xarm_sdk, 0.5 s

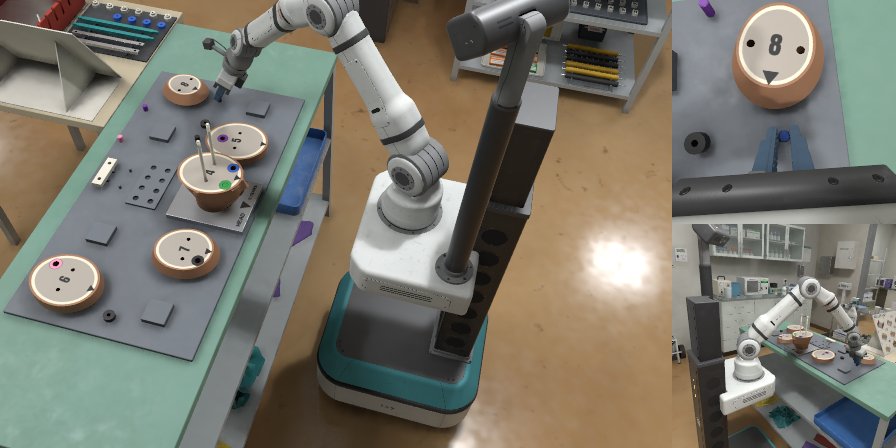R 667 -247 37, 45 0 -89, 1 -100 0, 13. Base. Camera 4 1051 1293, 14 -59 -79, -96 -26 3
arm.set_servo_cartesian([667.2, -247.2, 37.3, 179.7, -26.7, 0.7])
arm.set_gripper_position(101)
base.move(0.0, 0.0, 0.0)

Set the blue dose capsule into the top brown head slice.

arm.set_servo_cartesian([654.5, -220.0, 87.9, 179.7, -26.7, 0.6])
arm.set_gripper_position(78)
